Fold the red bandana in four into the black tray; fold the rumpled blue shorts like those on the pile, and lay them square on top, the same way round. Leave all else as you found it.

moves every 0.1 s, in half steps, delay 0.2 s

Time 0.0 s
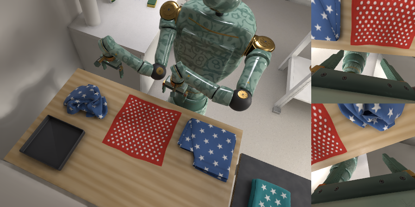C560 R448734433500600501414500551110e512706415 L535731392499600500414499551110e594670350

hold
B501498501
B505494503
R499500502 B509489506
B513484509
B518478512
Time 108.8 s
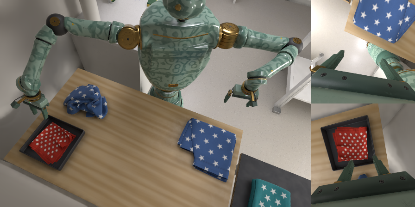C560 R364733363490597477408499538056e399645435 L617720376500600500402500520108e672664423

R547462544511500493500
R537472534508500493500
R525480523505500497500
R514490511
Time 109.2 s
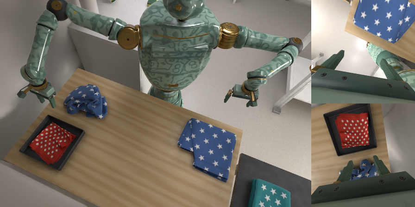C560 R376723374494599486408500539059e403634441 L617720376500600500402500520108e672664423

R505498504501500498500
hold
hold
R506502499503492500500
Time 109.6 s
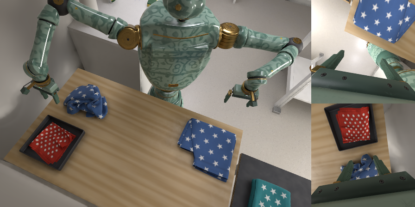C560 R378722375494599487408500539059e404632442 L617720376500600500402500520108e672664423

R512506497506484499494
R519510495507474501500
R523514493508468499497
R525514491508466499500
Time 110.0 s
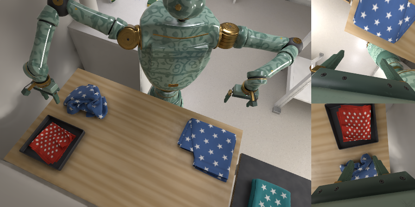C560 R380723375496599490404499528053e403634440 L617720376500600500402500520108e672664423

R523514493508466499496
R523516493510466500500
R523518493510466500497
R522516492508466499500
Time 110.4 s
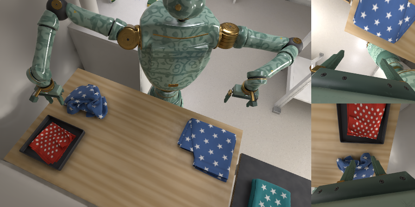C560 R385726373498600496400498503046e402637437 L617720376500600500402500520108e672664423

R521516493508466499496
R519518495508466499500
R521520496510466500500
R519518495510466500500
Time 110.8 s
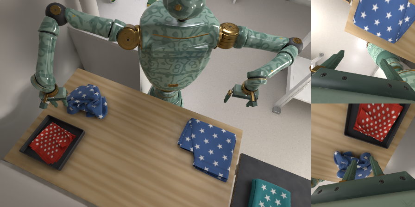C560 R390730372499600503403500477039e400642434 L617720376500600500402500520108e672664423

R521518493508466499495
R519518495508466499500
R519520495508466499500
R518520494508466499500
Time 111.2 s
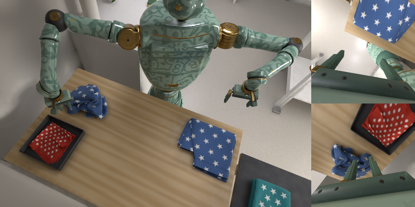C560 R393734370498600508411502455034e398647430 L617720376500600500402500520108e672664423

R517520495510466500496
R517520495510466500500
R517520495508466499500
R517522495511468496500
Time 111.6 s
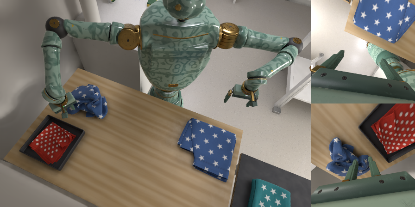C560 R398739369495599516427507432030e398654426 L617720376500600500402500520108e672664423

R518524496515470494497
R518526499517472491500
R520528500517472488500
R522530502520472488500
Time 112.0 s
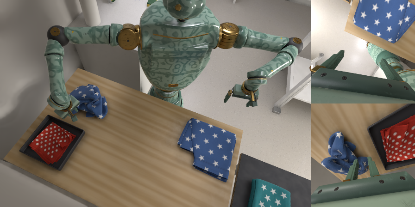C560 R401744368495597523443516419027e397664421 L617720376500600500402500520108e672664423

R522528502520474488497
R520530503520474488500
R519530505520474488500
R518530506520474488500
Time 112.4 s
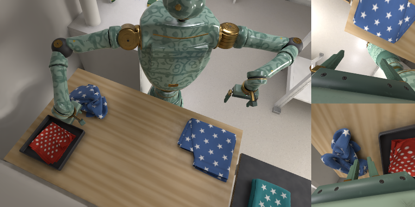C560 R405750369498593537463533413024e399676416 L617720376500600500402500520108e672664423

R518532506520474488500
R518532506519472489500
R517532508517472488497
R515528507516476490500
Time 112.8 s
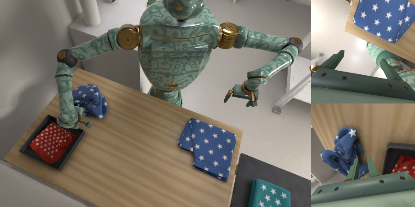C560 R409757370498587550485549414024e403687409 L617720376500600500402500520108e672664423

R512526507515480491500
R509520505511486493500
R506514502508490496500
R503506502504494498500
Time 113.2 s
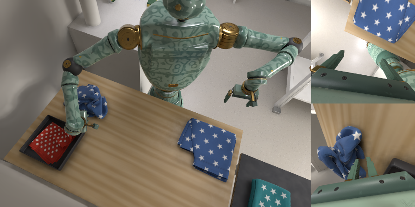C560 R412764371495580560504560420021e407693405 L617720376500600500402500520108e672664423

hold
hold
hold
R498504506494500498503
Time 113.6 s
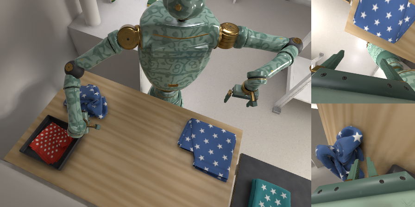C560 R413765371494579561507562422021e408694404 L617720376500600500402500520108e672664423

R496510515487500497505
R494514521480500500500
R494514523476500499504
R495514522474500497500
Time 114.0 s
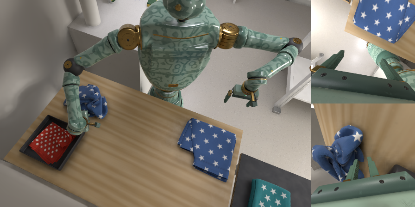C560 R412767374495584554508555417026e405692410 L617720376500600500402500520108e672664423

R496512518474502497504
R497510513477502497500
R498506509478500498500
R498504506484500498500
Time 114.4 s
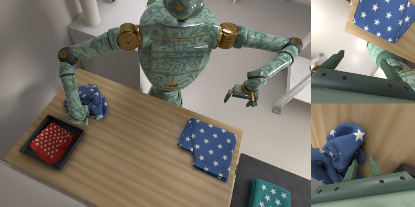C560 R411770378497592538508538408034e400683418 L617720376500600500402500520108e672664423

R499502504488500499500
hold
R502500501498500499503
hold
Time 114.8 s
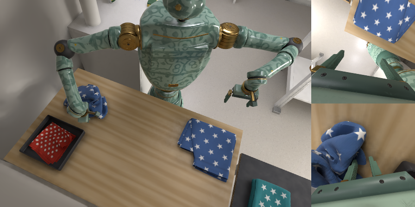C560 R411770379497596529509529405034e398676420 L617720376500600500402500520108e672664423

hold
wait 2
R500500500494500501500
R498504499488500499504
R497506500484500498500
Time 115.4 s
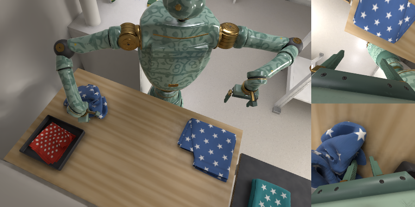C560 R411770379498596529509529405037e398676421 L617720376500600500402500520108e672664423

R498508499478500498500
R498512499478500498500
R500512500478500498500
R500510500483500499500
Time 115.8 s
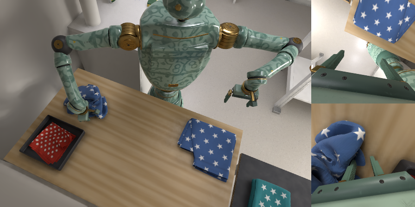C560 R411772378499599514509514401041e397668421 L617720376500600500402500520108e672664423

R500506500488500499497
R500504503
R499506504498500499493
R501506506
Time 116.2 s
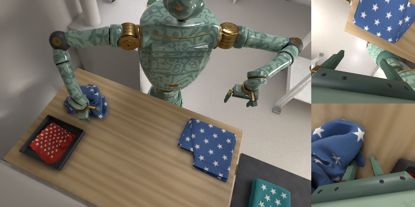C560 R411773378499600506509506401038e397664421 L617720376500600500402500520108e672664423

R499504507500500500493
R499504507
R499506507500500500494
R499506507
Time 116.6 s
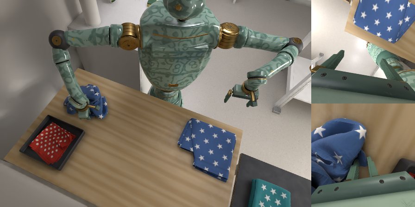C560 R411773380500600506510506401024e397664421 L617720376500600500402500520108e672664423

R499506507500502500494
R498506509
R499506507500500500496
R498506509
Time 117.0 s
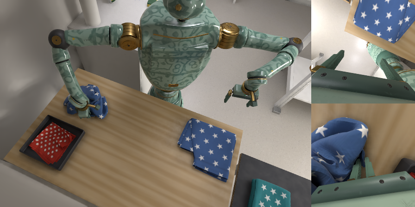C560 R411773381500600506509506401012e397663421 L617720376500600500402500520108e672664423

R498508509500500500495
hold
R499508507
hold
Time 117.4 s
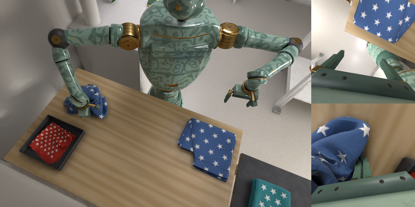C560 R411773382500600505509505401003e397662421 L617720376500600500402500520108e672664423

hold
hold
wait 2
R501488506
R502466504504500501500
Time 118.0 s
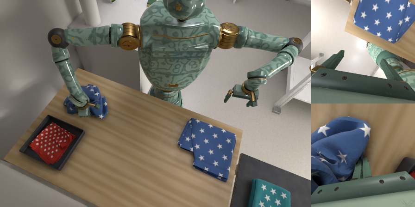C560 R411773382500600505509505401003e397661421 L617720376500600500402500520108e672664423

R506444499504500501500
R510426497
R512418497496500499500
R513420493488500499500
